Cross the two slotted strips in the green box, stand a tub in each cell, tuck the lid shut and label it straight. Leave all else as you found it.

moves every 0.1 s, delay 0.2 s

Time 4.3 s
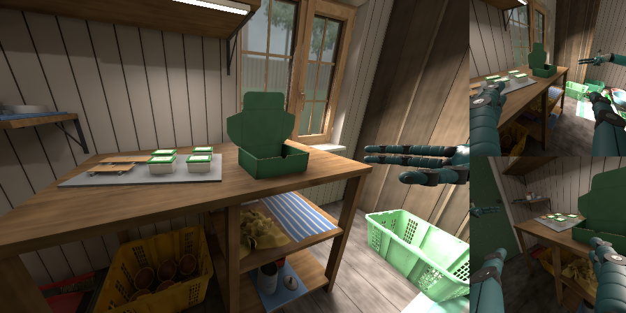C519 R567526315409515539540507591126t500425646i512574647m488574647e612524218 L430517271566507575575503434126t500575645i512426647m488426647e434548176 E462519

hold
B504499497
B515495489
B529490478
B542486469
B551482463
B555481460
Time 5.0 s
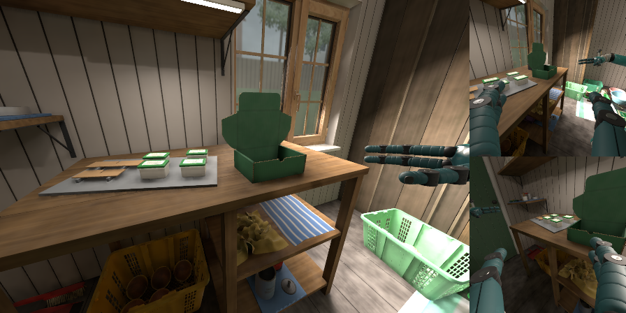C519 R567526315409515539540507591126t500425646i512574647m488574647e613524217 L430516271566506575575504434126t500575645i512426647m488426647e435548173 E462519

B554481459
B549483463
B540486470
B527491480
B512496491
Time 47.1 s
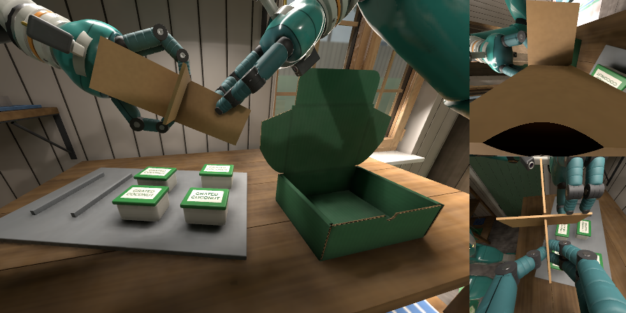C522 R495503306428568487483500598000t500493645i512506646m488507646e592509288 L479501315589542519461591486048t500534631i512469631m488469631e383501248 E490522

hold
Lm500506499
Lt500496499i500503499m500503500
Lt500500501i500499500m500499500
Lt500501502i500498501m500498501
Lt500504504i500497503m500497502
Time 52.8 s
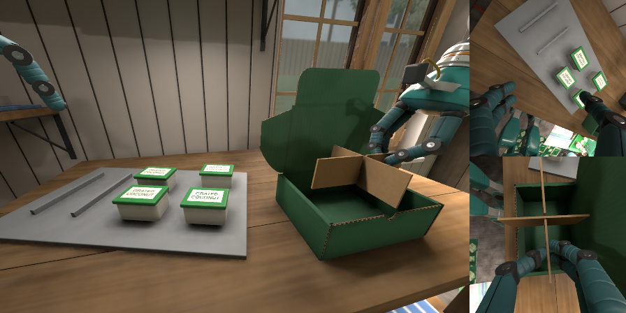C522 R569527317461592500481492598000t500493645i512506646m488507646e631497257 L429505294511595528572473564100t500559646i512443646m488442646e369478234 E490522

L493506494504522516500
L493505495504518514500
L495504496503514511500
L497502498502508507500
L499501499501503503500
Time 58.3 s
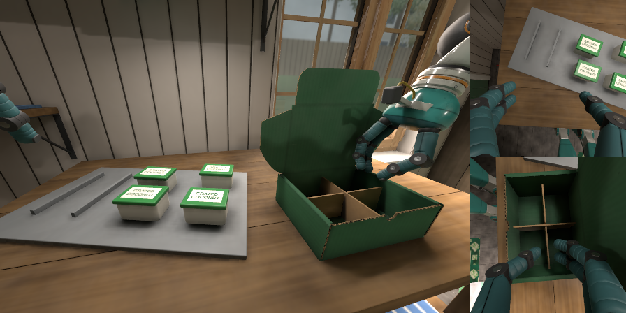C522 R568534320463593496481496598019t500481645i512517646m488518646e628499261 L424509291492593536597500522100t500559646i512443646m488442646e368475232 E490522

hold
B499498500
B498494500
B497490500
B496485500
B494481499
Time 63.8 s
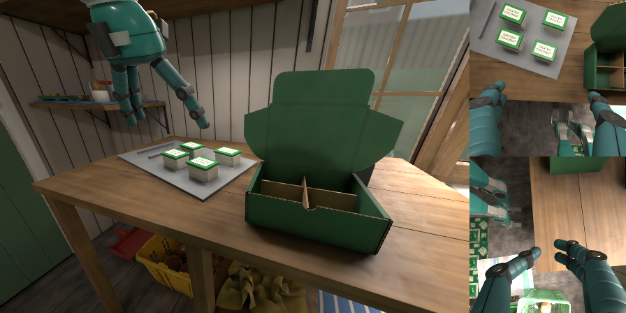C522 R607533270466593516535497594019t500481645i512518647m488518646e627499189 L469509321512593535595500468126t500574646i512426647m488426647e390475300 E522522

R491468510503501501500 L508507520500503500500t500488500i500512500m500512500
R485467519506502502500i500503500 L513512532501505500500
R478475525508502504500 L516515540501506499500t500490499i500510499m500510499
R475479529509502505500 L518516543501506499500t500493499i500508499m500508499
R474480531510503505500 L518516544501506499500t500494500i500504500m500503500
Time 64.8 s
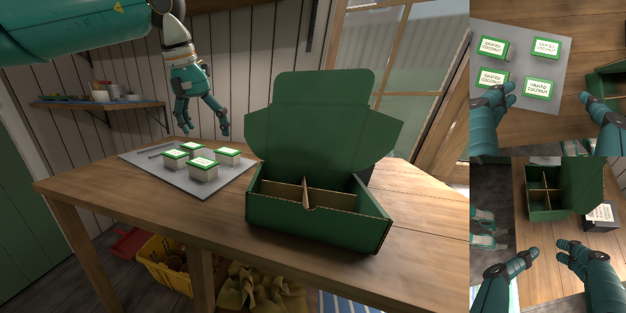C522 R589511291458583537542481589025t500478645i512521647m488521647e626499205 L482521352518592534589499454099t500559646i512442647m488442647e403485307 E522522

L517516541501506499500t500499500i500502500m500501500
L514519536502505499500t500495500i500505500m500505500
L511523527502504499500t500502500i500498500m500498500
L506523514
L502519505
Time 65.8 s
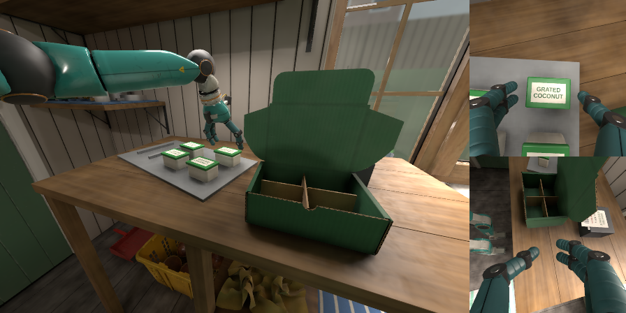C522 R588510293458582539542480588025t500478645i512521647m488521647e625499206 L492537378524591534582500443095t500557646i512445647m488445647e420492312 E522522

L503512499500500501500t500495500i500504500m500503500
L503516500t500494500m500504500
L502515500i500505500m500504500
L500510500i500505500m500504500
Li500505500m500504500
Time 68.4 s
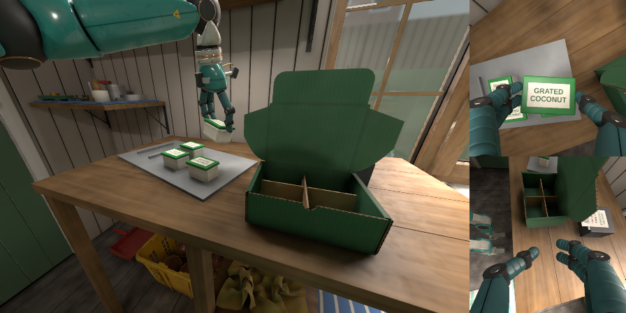C522 R588510293458582539542480588025t500478645i512521647m488521647e625500206 L488518365508596527563516424079t500550646i512454646m488454646e419480315 E522522

L501490467498513513500e505472503
L510493471499507508500e510473503
L521499475500499503500e518479504
L532502478501492497500e524484505
L541508482501487493500e529496505
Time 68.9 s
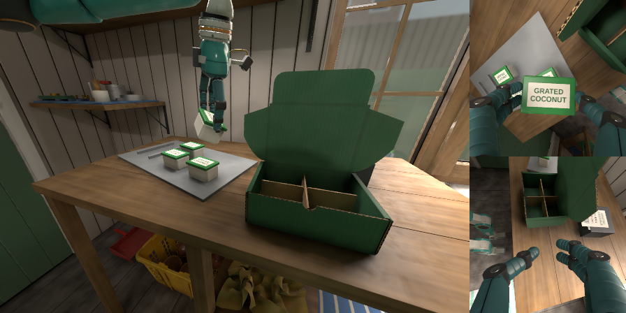C522 R588510293458582539542480588025t500478645i512521647m488521647e625500206 L487511345488596524534527410079t500550646i512454646m488454646e421468316 E522522

L546509485503483490500
L548509486504482488500
L548511486503482488500
L548510486503482488500
L549509486504482487500
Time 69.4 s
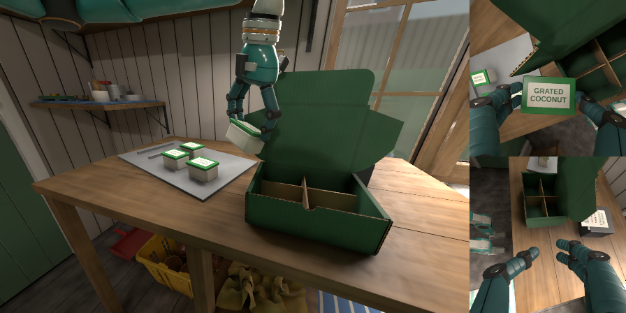C522 R588510293458582539542480588025t500478645i512521647m488521647e625500205 L510516336496596526561523424079t500550646i512454646m488454646e436466318 E522522

L549510486504482487500
L548510486504481488500
L548510486504481488500
L547509486504483488500
L539508488503486490500
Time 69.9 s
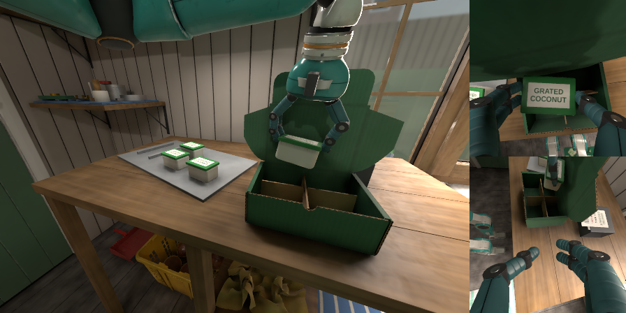C522 R588510293458582539542480588025t500478645i512521647m488521647e625500205 L537521329507594533587510451079t500550646i512454646m488454646e457473317 E522522

L527506491502490493500
L513503496501495496500
hold
L500499500
hold
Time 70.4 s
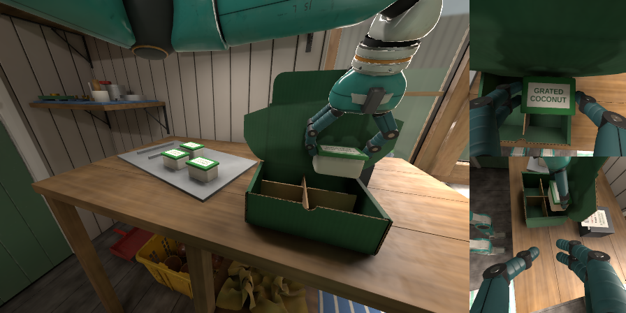C522 R588510293458582539542480588025t500478645i512521647m488521647e625500206 L552525325512592538595500469079t500550646i512454646m488454646e471477312 E522522

L500501500t500487500i500510500m500509500
L499506503499502500500t500489500i500508500m500508500
L497513506499503500500t500490500i500507500m500507500
L497520504499502500500t500491500i500507500m500506500
L499525501t500492500i500506500
L501522499500501500500m500505500
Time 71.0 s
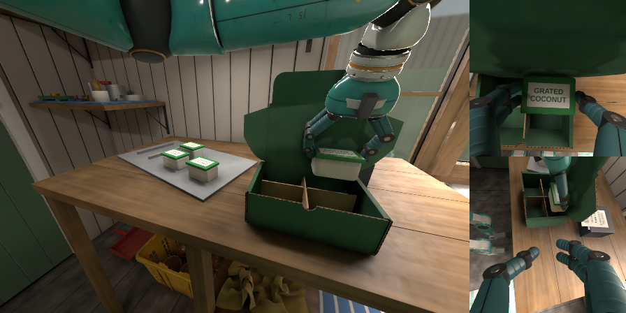C522 R588510293458582539542480588025t500478645i512521647m488521647e625500205 L552528326513592537594500467079t500550646i512454647m488454647e470478312 E522522

L501516500t500493500
L500507500i500505500
hold
hold
hold
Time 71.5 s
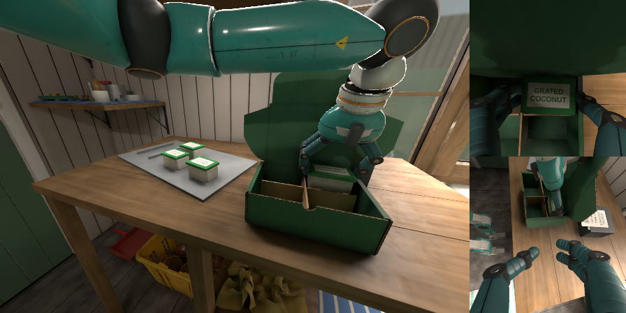C522 R588510293458582539542480588025t500478645i512521647m488521647e625500205 L552537326514592537594500466080t500550646i512453647m488453647e469483312 E522522

L499499501t500494500m500504500
L499499501499500501500
hold
L500500500t500495500i500504500m500503500
Lt500498500i500501500m500501500
Lt500501500i500499500m500499500
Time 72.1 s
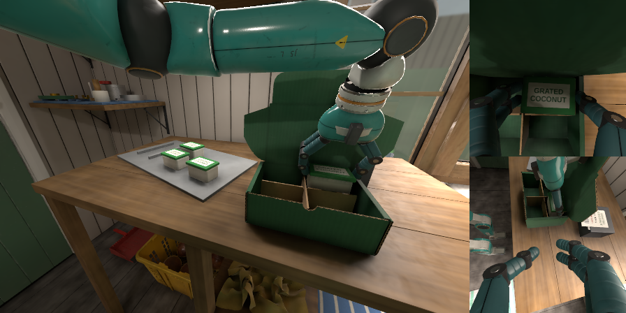C522 R588510293458582539542480588025t500478645i512521647m488521647e625500205 L551537327513592536594500465080t500550646i512453647m488453647e469483312 E522522

Lt500502500i500498500m500498500
Lt500503500i500497500m500497500
Lt500504500i500495500m500495500
Lt500502500
Li500497500
hold
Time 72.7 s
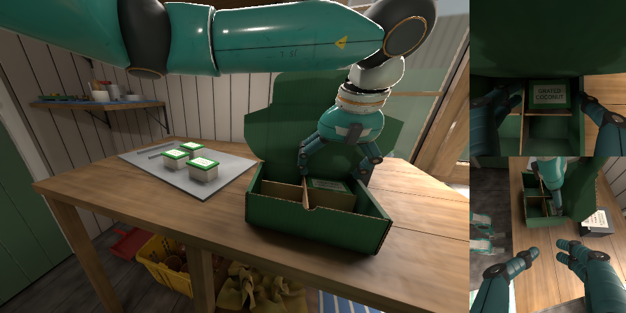C522 R588510293458582539542480588025t500478645i512521647m488521647e625500205 L551537327513592536594500465085t500553646i512451647m488451647e469483312 E522522

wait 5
L500498500
L499488498
L496477496t500502500i500497500m500497500
L487475496
L476480498500501500500t500502500
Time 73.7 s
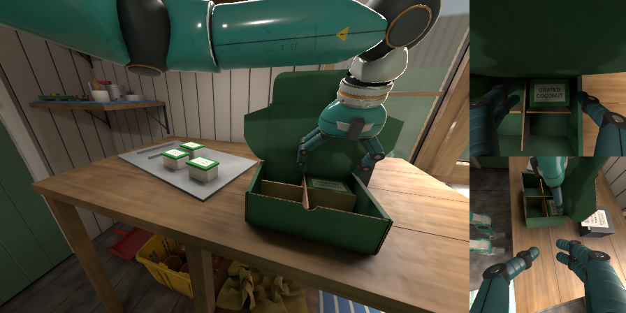C522 R588510293458582539542480588025t500478645i512521647m488521647e625500205 L551534326513592536594500465090t500554646i512447647m488447647e469482312 E522522

L462488501500502500500
L451494502500503500500
L446497503500503500500
L446497504500503500500
L447497504499503500500
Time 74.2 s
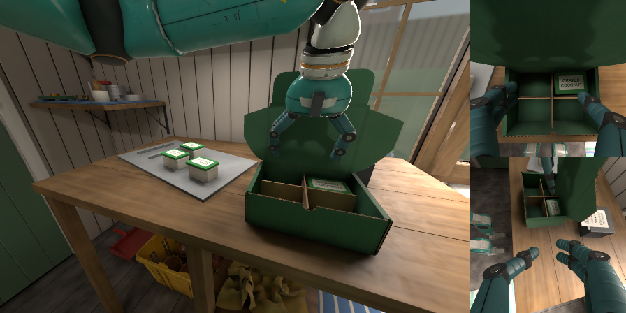C522 R588510293458582539542480588025t500478645i512521647m488521647e625500205 L533526326515592536593500462094t500556646i512445647m488445647e453478317 E522522

L447497504499503500500
L450499510500503500500
L455500518500503501500
L461502529500504501500
L467503538500504500500
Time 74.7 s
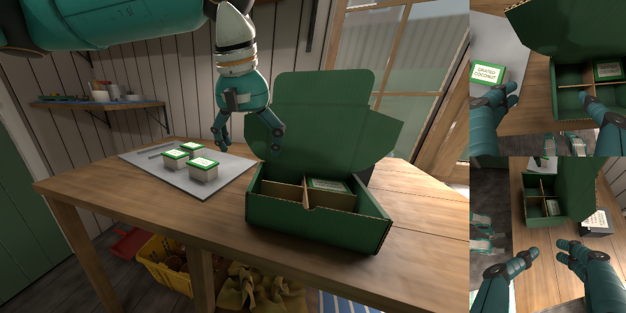C522 R588510293458582539542480588025t500478645i512521647m488521647e625500205 L505525329518592536590499457094t500556646i512445647m488445647e423476316 E522522

L469505543500504500500
L470505544500504500500
L470505544500504500500
L470504544500504500500
L470504545501504500500
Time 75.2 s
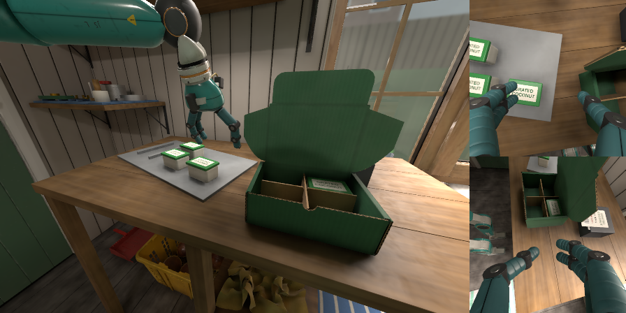C522 R588510293458582539542480588025t500478645i512521647m488521647e625500205 L489527348520592534587500451094t500556646i512445647m488445647e404473310 E522522

L470505545501504500500
L470505545500504500500
L471504544500504500500
L471505544501504499500
L471506543501504500500
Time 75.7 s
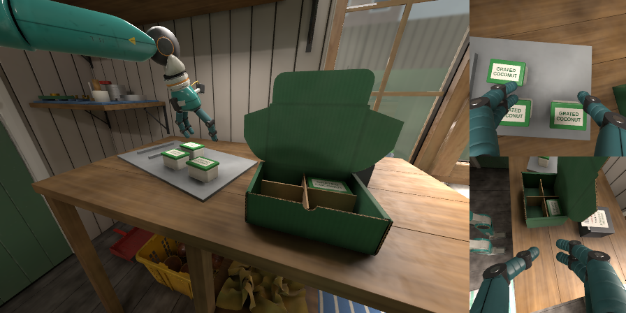C522 R588510293458582539542480588025t500478645i512521647m488521647e625500205 L472529372523592533583499444094t500556646i512445647m488445647e400472307 E522522

L475511537501504500500
L482516528501503500500
L490519515
L497518505
L499511500
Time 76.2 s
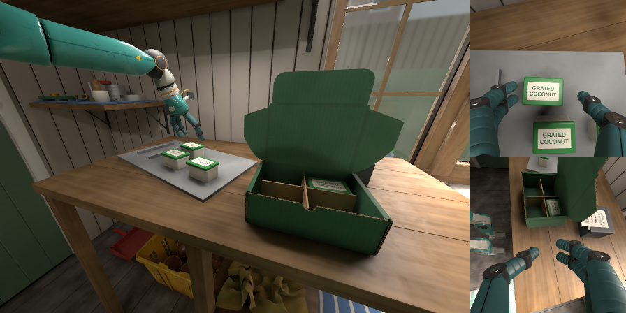C522 R588510293458582539542480588025t500478645i512521647m488521647e625500205 L458535393526591531579499439094t500556646i512445647m488445647e405477310 E522522

hold
L500500500
hold
L501501500
L501506501
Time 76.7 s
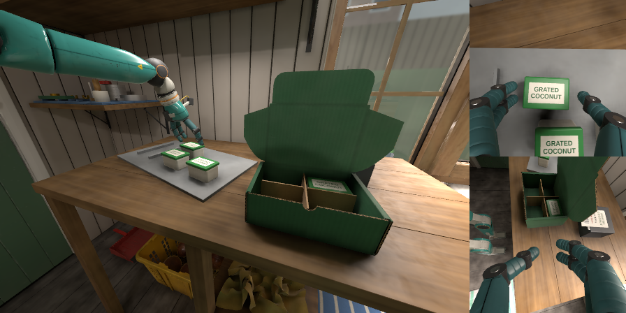C522 R588510293458582539542480588025t500478645i512521647m488521647e625500206 L457539394525591532579500439094t500556646i512445647m488445647e406479310 E522522

L500512502t500494500i500504500m500504500
L500513501m500505500
L500510500i500505500
L500505500i500505500m500505500
L500502500i500505500m500505500
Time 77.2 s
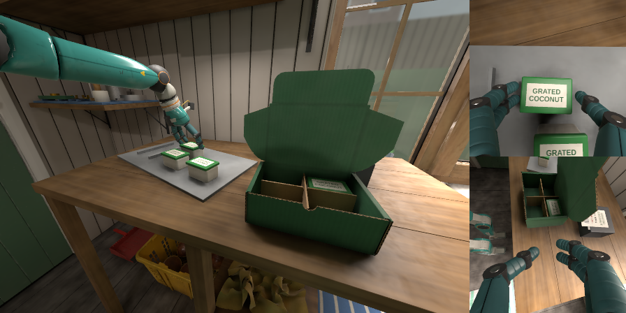C522 R588510293458582539542480588025t500478645i512521647m488521647e625500205 L458543394525591532579499439086t500551646i512448647m488448647e407481310 E522522

L500500500t500499500i500505500m500505500
Lt500498500i500505500m500501500
Lt500497500i500503500m500503500
Lt500491500i500506500m500507500
Lt500486500i500510500m500511500
Lt500487500m500510500
Lt500485499i500512499m500512499
hold
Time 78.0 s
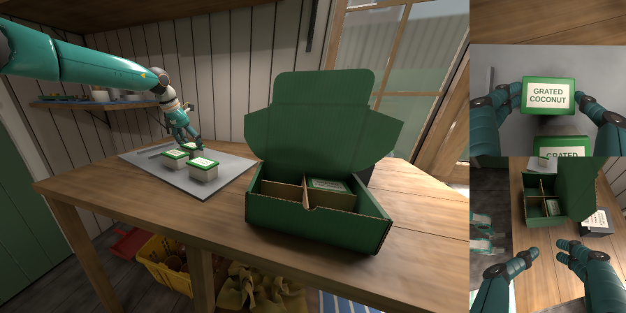C522 R588510293458582539542480588025t500478645i512521647m488521647e625500205 L458544394525591532579500439080t500549646i512453647m488453647e407482310 E522522

L500499500
L500491500
L500480500
L500466500501499501500
L501460498500499501500
L505463491500499500500
L510472481500498500500
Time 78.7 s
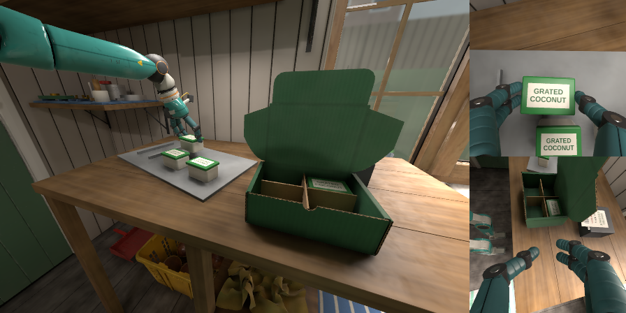C522 R588510293458582539542480588025t500478645i512521647m488521647e625500205 L458534394524591533580501439079t500549646i512453646m488453646e406478310 E522522

L516484468500496500500
L522494457500496500500
L525500452499496500500
L525500451499495500500
L525499451500495500500
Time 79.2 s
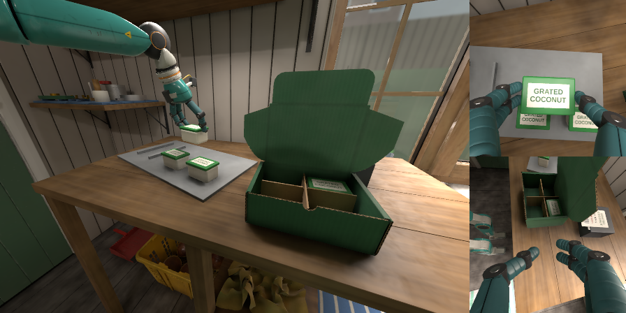C522 R588510293458582539542480588025t500478645i512521647m488521647e625500205 L466524378522591534583501444079t500549646i512453646m488453646e399471307 E522522

L525499452500495500500
L525499452499495500500
L526499452499495500500
L526499452500495500500
L526499452500495500500e517503510
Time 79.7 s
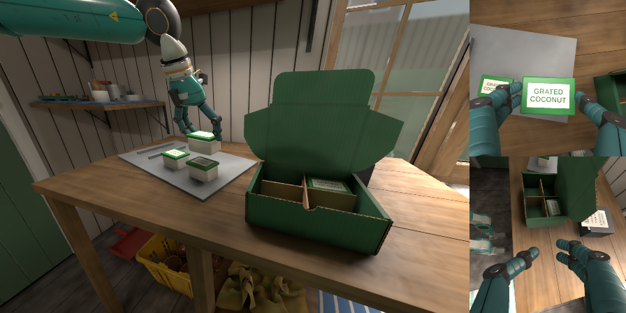C522 R588510293458582539542480588025t500478645i512521647m488521647e625500205 L479524352519591536588501452079t500549646i512453646m488454646e397470306 E522522

L526500453499495500500e523504512
L527500457499495500500
L532500467500495500500
L536501479500496500500
L543501494500496500500
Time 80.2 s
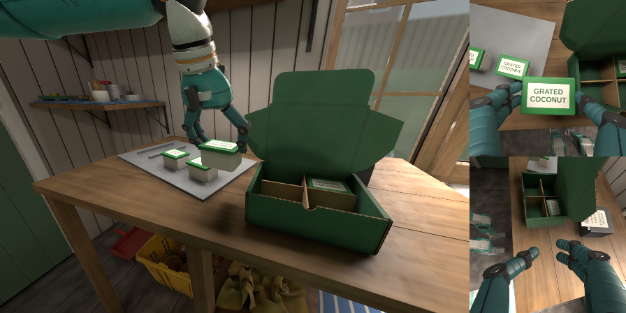C522 R588510293458582539542480588025t500478645i512521647m488521647e625499206 L492524330516591538591501460079t500549646i512453646m488454646e408473312 E522522

L548502506499497500500
L551502513500497500500
L549502514500497499500
L541501512500498499500
L529500509501499500500
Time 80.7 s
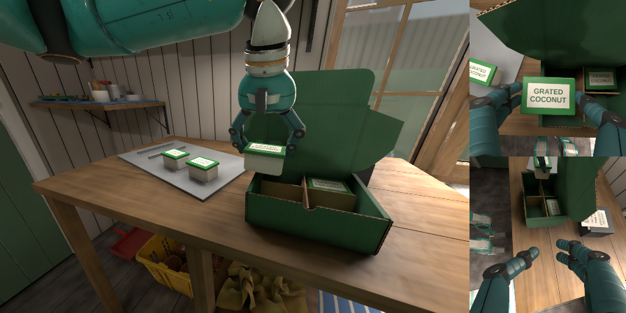C522 R588510293458582539542480588025t500478645i512521647m488521647e625499206 L518525329512592538594501467079t500549646i512453646m488454646e435478318 E522522

L515500505501499500500
L505500502
hold
hold
L500505504498502499500t500487499i500510500m500510500
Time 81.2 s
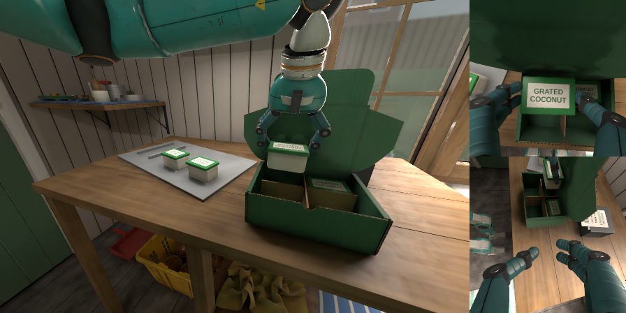C522 R588510293458582539542480588025t500478645i512521647m488521647e625499206 L529525332512591539595501469079t500549646i512453646m488454646e448478318 E522522

L500510507496504498500t500489500i500509500m500509500
L500517506t500490500i500507500m500507500
L500521502t500491500
L501519500t500492500i500506500m500506500
L500512500500500500500t500493500
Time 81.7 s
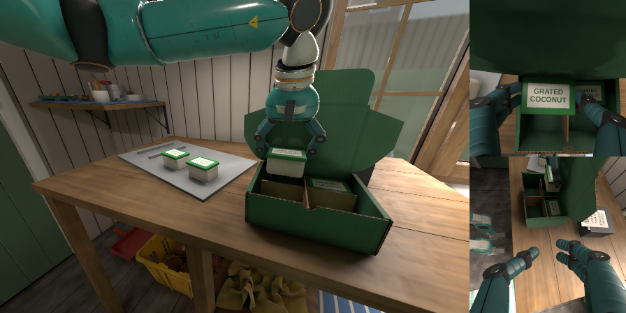C522 R588510293458582539542480588025t500478645i512521647m488521647e625500205 L529530334515592535594498466079t500550646i512453646m488453646e446480317 E522522

L500506500i500505500m500505500
hold
Lt500493500
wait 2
L499499500500501500500t500494500
L498499500
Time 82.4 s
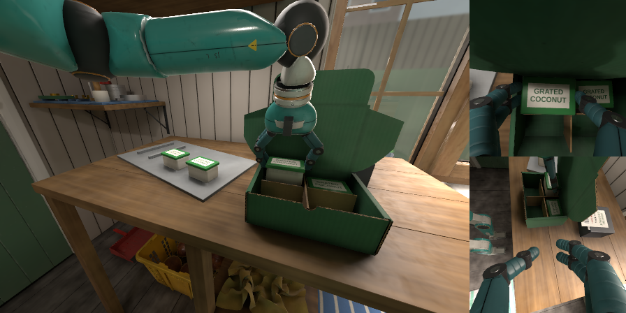C522 R588510293458582539542480588025t500478645i512521647m488521647e625500206 L529536334515593535594498466080t500550646i512453646m488453647e446484317 E522522

hold
Lt500495500i500503500m500503500
Lt500498500i500501500m500501500
Lt500501500i500499500m500499500
Lt500502500i500498500m500498500
Lt500503500i500497500m500497500
Lt500504500i500495500m500495500
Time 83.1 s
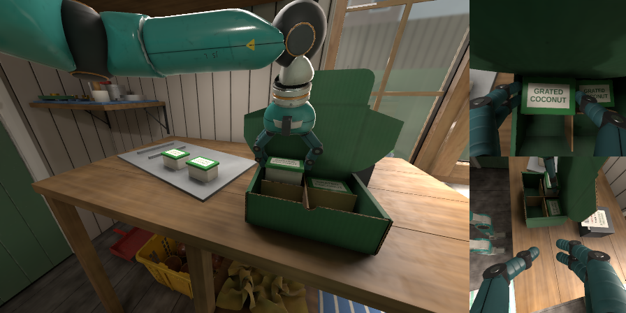C522 R588510293458582539542480588025t500478645i512521647m488521647e625500206 L529536334515593535594498465082t500551645i512452646m488452647e445484317 E522522

Lt500502500
hold
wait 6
L499499500
L499492499
L498484497t500502500i500497500m500497500
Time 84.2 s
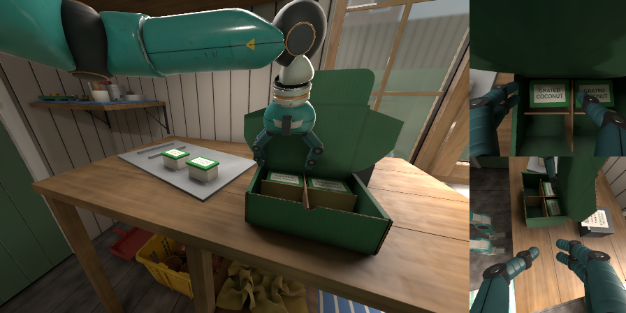C522 R588510293458582539542480588025t500478645i512521647m488521647e625500206 L529536334515593535594498465090t500554646i512448647m488447647e445484317 E522522

L495478495499501500500
L488477494t500502500
L473483493499502501500
L458490492498504501500
L451496493498505502500
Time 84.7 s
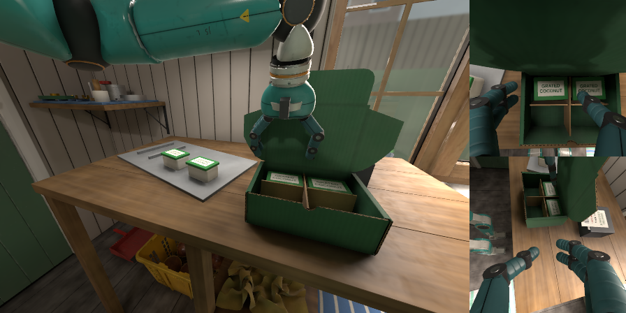C522 R588510293458582539542480588025t500478645i512521647m488521647e625500206 L526527332515593534593498464094t500556646i512445647m488445647e443479318 E522522

L451499497498505502500
L455502508497505502500
L458504520497506502500
L461507529497506502500
L463508534497507502500
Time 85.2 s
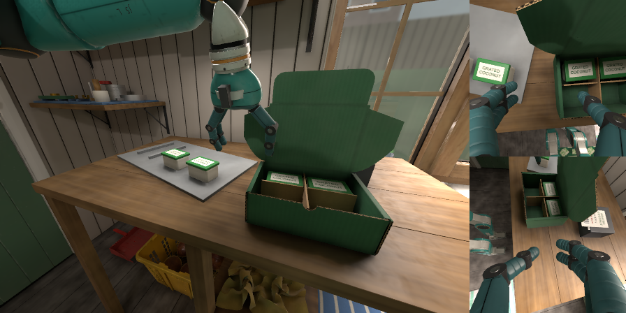C522 R588510293458582539542480588025t500478645i512521647m488521647e625500206 L502525331516594530590499456094t500556646i512445647m488445647e418476315 E522522

L464509536497507502500
L466510536498506502500
L471514530498505501500
L478518522499504501500
L488520512500503501500
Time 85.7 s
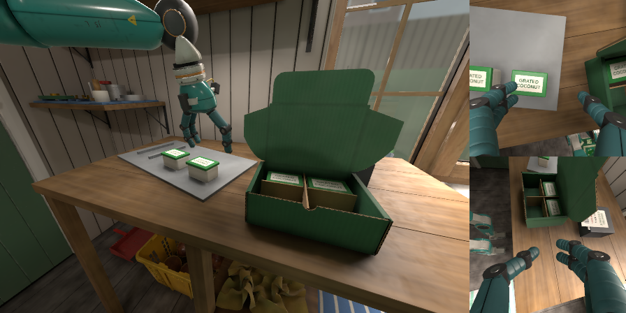C522 R588510293458582539542480588025t500478645i512521647m488521647e625500205 L482529348516596523584500446094t500556646i512445647m488445647e403473309 E522522

L496519504
L500511500
L500504500
hold
hold
